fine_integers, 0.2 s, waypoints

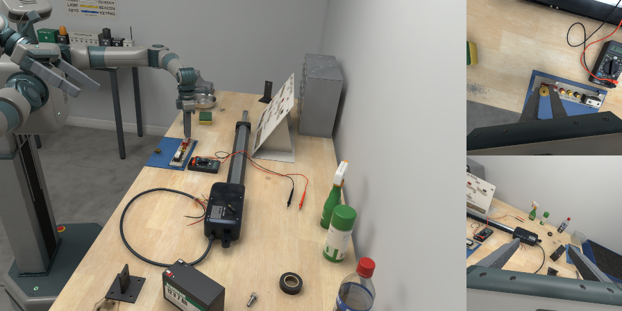R 360 -492 1360, 83 -24 -50, -12 -96 27, 128. L 626 16 964, 0 0 -100, 17 -99 0, 24. Base. Camera 620 -1434 1721, 13 85 -51, 99 -12 6
36032,-49198,135998,24896,384,13749,12800,62621,1608,96396,-31295,-2664,-18,2360,0,0,0

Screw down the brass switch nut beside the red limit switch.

36047,-49267,135973,24886,388,13754,12800,62600,1560,96336,-30520,7404,-1,1475,-22,-85,0
